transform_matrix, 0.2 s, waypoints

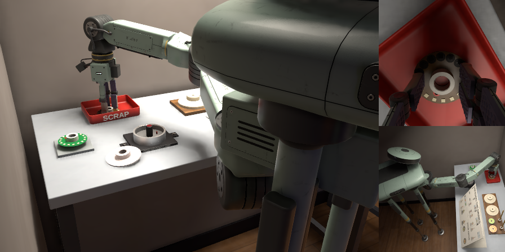R 850 -158 26, 0 0 -100, 55 -83 0, 43. Base. Camera -19 444 446, 59 -68 -43, -75 -66 1
matrix: 0.833 0.554 0.001 0.850 0.554 -0.833 0.001 -0.158 0.001 0.000 -1.000 0.026; gripper: 0.043
base: 0.000 0.000 0.000

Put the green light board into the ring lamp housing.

matrix: 0.833 0.553 0.000 0.850 0.553 -0.833 0.001 -0.158 0.001 0.000 -1.000 0.030
